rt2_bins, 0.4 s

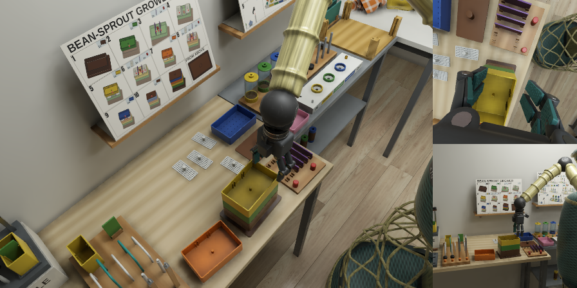R 578 -14 981, 4 -2 -100, -86 51 -4, 78. Base. Camera 518 550 1767, 23 -59 -77, -96 -26 -8

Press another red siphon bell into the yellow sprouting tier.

0 87 99 97 132 132 103 208 128 128 128
